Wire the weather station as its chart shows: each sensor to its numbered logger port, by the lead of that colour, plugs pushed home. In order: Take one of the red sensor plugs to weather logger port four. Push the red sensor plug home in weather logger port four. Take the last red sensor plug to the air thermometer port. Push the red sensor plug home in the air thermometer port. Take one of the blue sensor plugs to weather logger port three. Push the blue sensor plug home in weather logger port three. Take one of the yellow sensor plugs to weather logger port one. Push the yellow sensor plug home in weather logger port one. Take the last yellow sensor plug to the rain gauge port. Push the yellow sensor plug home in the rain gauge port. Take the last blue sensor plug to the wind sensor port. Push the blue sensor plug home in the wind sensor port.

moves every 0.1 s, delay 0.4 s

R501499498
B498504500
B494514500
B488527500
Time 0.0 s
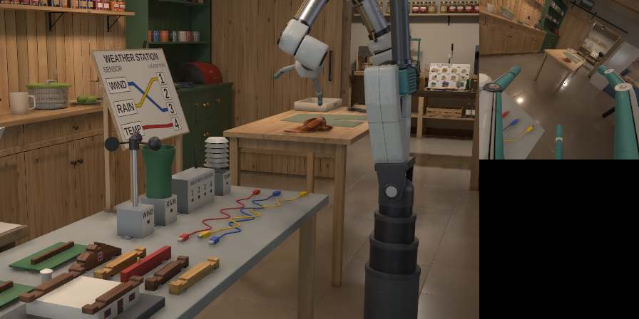C510 R555532801503529596600502496175t500404700i583548700m417548700e585447785

B483540500
R498498491 B479549500
B476555501
B475556501
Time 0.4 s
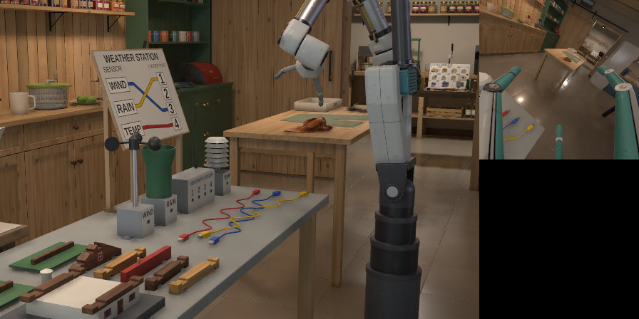C510 R556533797503530595600503496175t500404700i583548700m417548700e585447778

B476553500
B479546500
B483537500
B488526500
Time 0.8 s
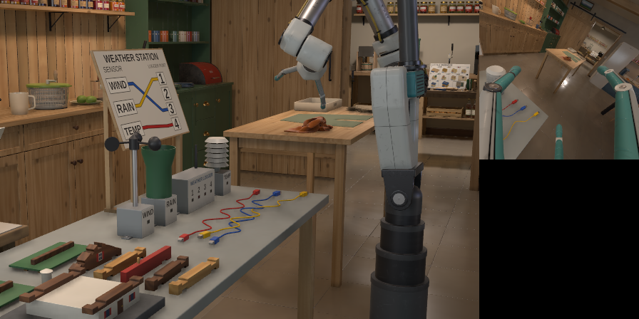C510 R554532770503529596600502496175t500404700i583548700m417548700e583447752

B494513500
hold
hold
hold
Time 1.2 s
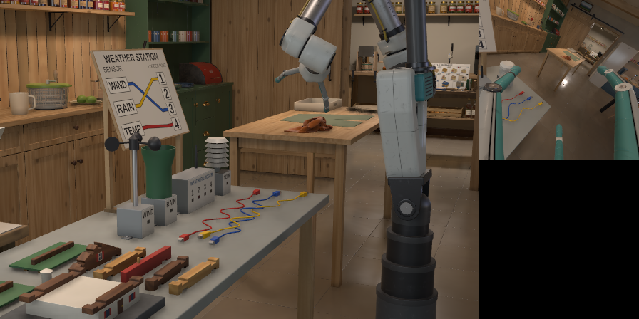C510 R554532751503529596600502496175t500404700i583548700m417548700e584446736

hold
hold
hold
hold
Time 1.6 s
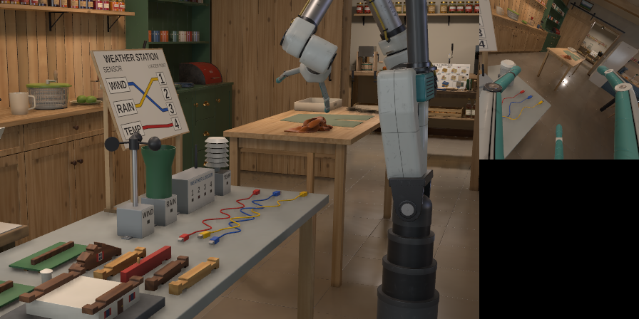C510 R555532753503530595600502496175t500404700i583548700m417548700e585446736

hold
hold
Rt500504500i496498500m504498500
Rt500505500i494497501m506497501
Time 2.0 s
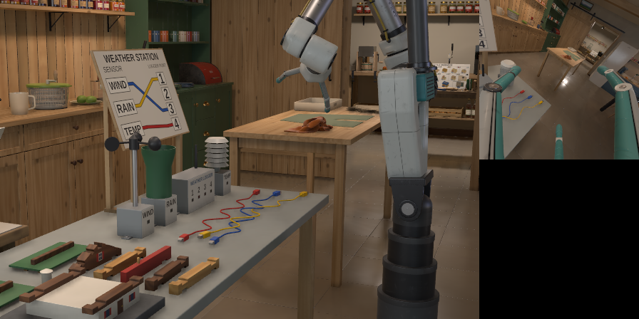C510 R554532751503529596600502496175t500404700i583548700m417548700e584447735

Rt500523506i480488506m520488506
Rt500523505i480488505m520488505
Rt500523504i480488504m520488504
Rt500523502i480488502m520488502
Rt500523501i480488501m520488501
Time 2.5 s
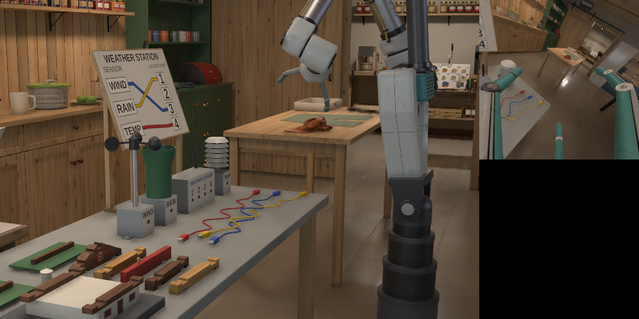C510 R554532751503529596600502496145t500421704i569539704m431539704e584447735

Rt500523500i481490500m519490500
Rt500523498i486493498m514493498
Rt500523497i490495498m510495498
Rt500522495i493496497m507496497
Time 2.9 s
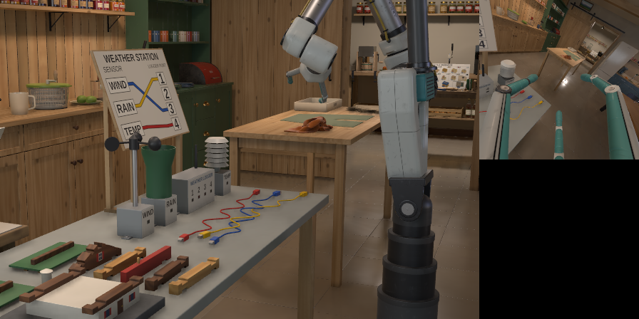C510 R554532752503529596600502496090t500449706i545525706m455525706e584446735

Rt500522494i493496497m507496497
Rt500521493i494496497m506496497
Rt500521492i495496497m505497497
Rt500520491
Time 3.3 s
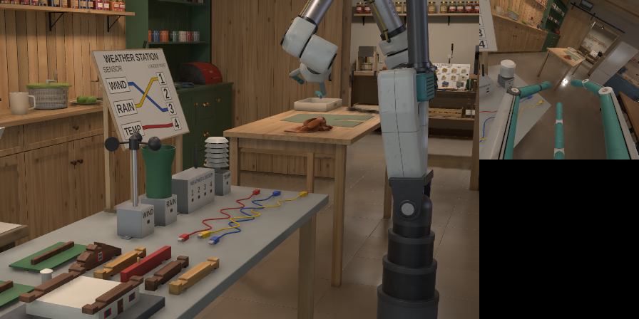C510 R554532752503529596600502496045t500480703i529517704m471517704e584446735

Rt500519490i498499499m502499499
R501498497t500519489
R501498496t500518488
Rt500517487
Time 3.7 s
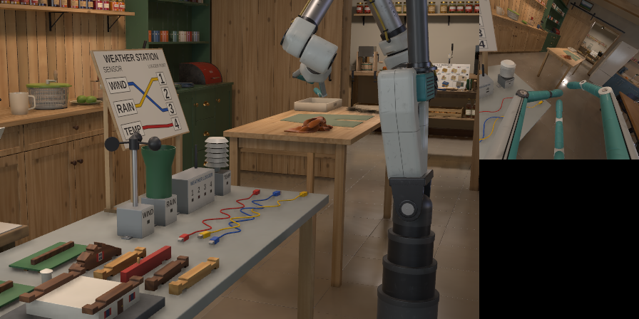C510 R554532752503529596600502496027t500510692i522512700m478513700e584446735

Rt500516486
Rt500515485
Rt500512487
Rt500507489
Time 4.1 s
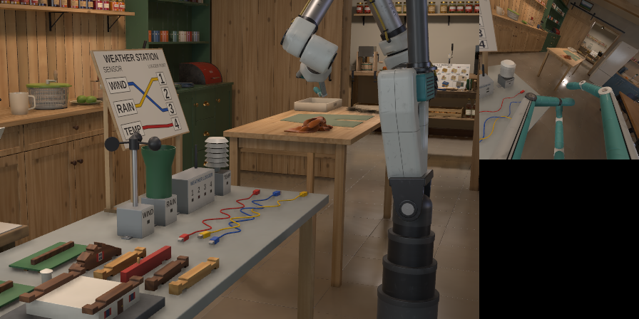C510 R554532751503529596600502496043t500535676i521512700m479512700e584446735

R497502500
R489507504498498500500
R477517507495495499500
R461531508491490498500
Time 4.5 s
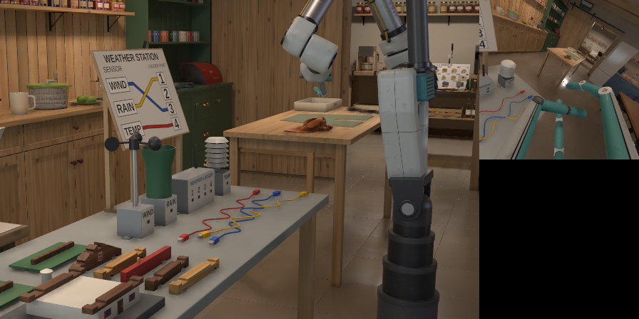C510 R554532751503529596600502496055t500552657i521512700m479512700e584446735

R448544507486486497500
R440551504483483497500e469521530
R437554500481481497500e471523532
R438555496481480497500
